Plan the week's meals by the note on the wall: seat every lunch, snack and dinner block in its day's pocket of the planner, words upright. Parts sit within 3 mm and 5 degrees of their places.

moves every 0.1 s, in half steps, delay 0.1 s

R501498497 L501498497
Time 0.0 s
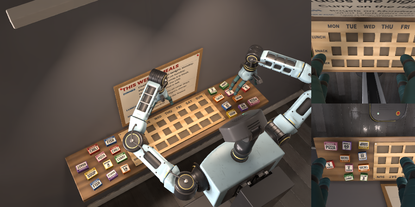C555 R605793485500600500413500451112t519434631i519566631m481566631r481434631e670744444 L498806465500600500587500549112t519566631i519434631m481434631r481566631e473780398

R501494497 L501494497
R501482497e497482502 L501482497e501482502
R499464496e497464502 L499464496e501466502
R499444496e496446501 L499446496e501448502
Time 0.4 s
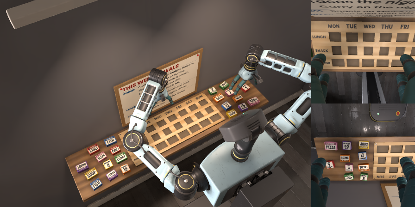C555 R605791485500600500413500451112t519434631i519566631m481566631r481434631e670742444 L498804465500600500587500549112t519566631i519434631m481434631r481566631e473777398

R499434496e496440501 L499436496e502442503
R499434496e496440501 L499436496e502440503
R501440497e497442502 L499440498e501444502
R499444498e497442502 L499442498e501444502
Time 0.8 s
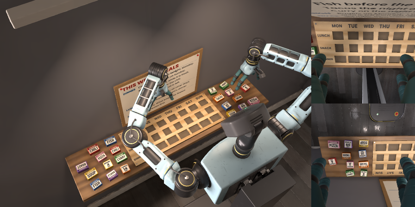C555 R605780485500600500413500451112t519434631i519566631m481566631r481434631e670732444 L498793464500600500587500549112t519566631i519434631m481434631r481566631e474768398

R499446498e497442502 L499444498e501444502
R499452496e499446503 L499452496e499448498
R499468496e499460503 L499468496e499464498
hold
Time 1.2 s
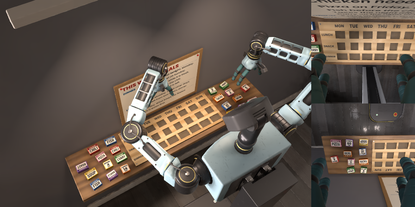C555 R605772485500600500413500451112t519434631i519566631m481566631r481434631e670723444 L498785465500600500587500549112t519566631i519434631m481434631r481566631e473759398

hold
hold
hold
R503498498
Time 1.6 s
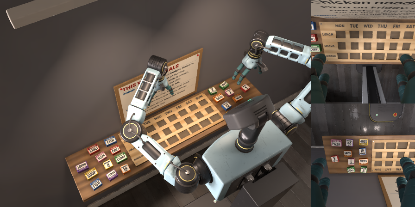C555 R605772485500600500413500451112t519434631i519566631m481566631r481434631e670723444 L498785465500600500587500549112t519566631i519434631m481434631r481566631e473758398

R514500503503496501500
R529504512503492501500e516510492
R550512522504486502500e526518485
R570522530504480502500e537528480
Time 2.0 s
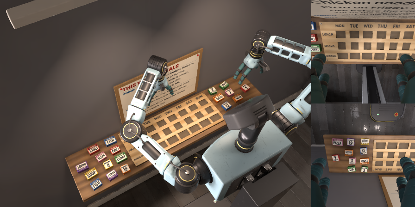C555 R609773487499600501415500447112t519434631i519566631m481566631r481434631e673725443 L498785465500600500587500549112t519566631i519434631m481434631r481566631e473758398

R585534535505470504500e548542478
R591550533505460504500e551556478
R591566528505450504500e550568481 L501500497
R580582523502440503500e544578487
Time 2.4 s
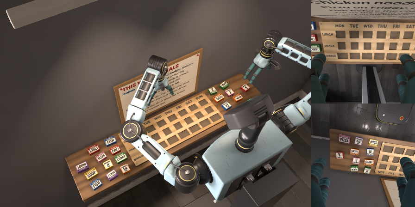C555 R624780493495600503427498431112t519434631i519566631m481566631r481434631e682734439 L498785465500600500587500549112t519566631i519434631m481434631r481566631e473758398

R562596517501430502500e537584497
R537606512500418500500e527592511
R513608508502410499500e515594523
R491606504503404498500e503592534
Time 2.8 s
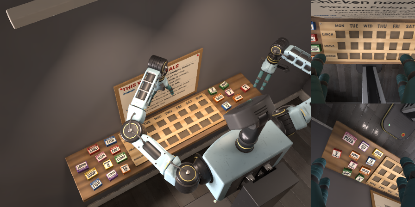C555 R632797496492600500463497407112t519434631i519566631m481566631r481434631e687748439 L498785465500600500587500549112t519566631i519434631m481434631r481566631e473758398

R472596502504402495500e492578542
R461584499506404494500e485564546
R457568500504412492500e479550548
R458554499504422492500e476538540
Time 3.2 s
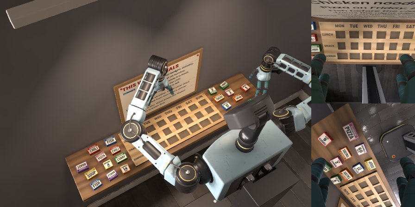C555 R627812497495600498517499401112t519434631i519566631m481566631r481434631e685759445 L498785465500600500587500549112t519566631i519434631m481434631r481566631e473758398

R466540499504436492500
R474528498506452494500
R483514497505470497500
R491506497503484498500
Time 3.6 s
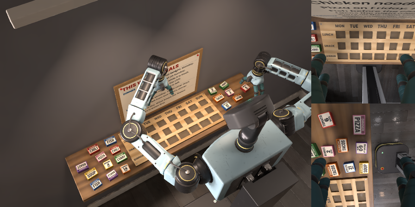C555 R622818497500600499547500412112t519434631i519566631m481566631r481434631e683763450 L498785465500600500587500549112t519566631i519434631m481434631r481566631e473758398

hold
hold
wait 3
R499496496
R498496494
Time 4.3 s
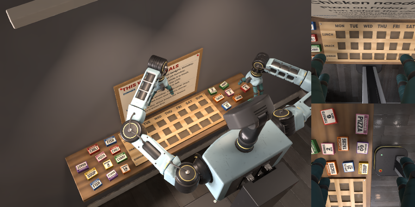C555 R622818497500600500549500413112t519434631i519566631m481566631r481434631e682763450 L498785465500600500587500549112t519566631i519434631m481434631r481566631e473758398

hold
hold
hold
R501498497 L483504482500494500500e485496481
L464510464500484500500e468490459
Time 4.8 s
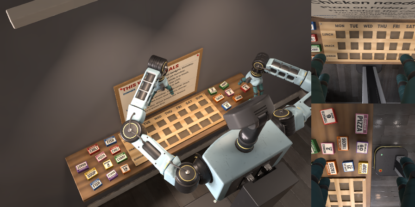C555 R621818497500600500549500413112t519434631i519566631m481566631r481434631e682763450 L498785465500600500587500549112t519566631i519434631m481434631r481566631e473758397

L431520433500470500500e444482422
L404528406500458500500e430472383
L383536386500450500500e429480360
L374540375499444498500e440496355
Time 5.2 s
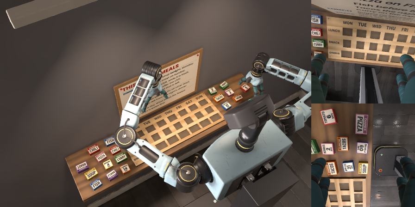C555 R622818497500600500549500413112t519434631i519566631m481566631r481434631e682763450 L486788454499600501577500564112t519566631i519434631m481434631r481566631e462755381

L370542373499442498500e453516353
L370542373499442498500e468522358
L370542373499442498500
L370542373497442499500
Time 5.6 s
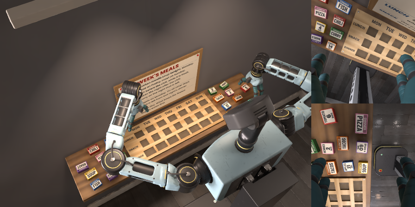C555 R622818497500600500549500413112t519434631i519566631m481566631r481434631e682763450 L465795434500600501553499585112t519566631i519434631m481434631r481566631e456758356

L370542373498442501500
L369542371498442501500
L369542371498442501500
L370540373498442501500
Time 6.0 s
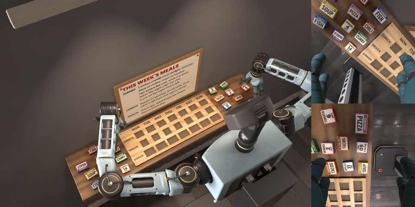C555 R621818497500600500549500413112t519434631i519566631m481566631r481434631e682763450 L443803414501600501522499598112t519566631i519434631m481434631r481566631e457761337

L370542373498442501500
L368542374498442501500
L367542372498440501500
L370540373498442501500
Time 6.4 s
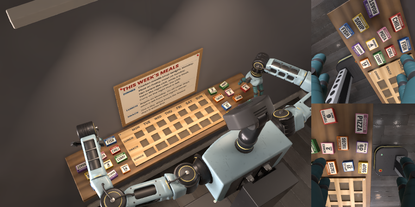C555 R621818497500600500549500413112t519434631i519566631m481566631r481434631e682763450 L422810393501600501489499599112t519566631i519434631m481434631r481566631e460763326

L376538378498444504500
L388536389498450504500
L414528413498460504500
L440518439499472503500
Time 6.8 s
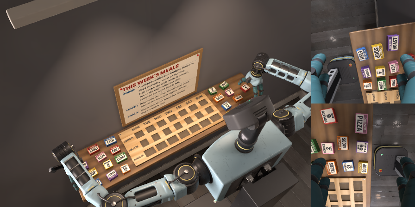C555 R621818497500600500549500413112t519434631i519566631m481566631r481434631e682763450 L401816374501600501459500591112t519566631i519434631m481434631r481566631e460763326

L468508466
L486502483
hold
hold
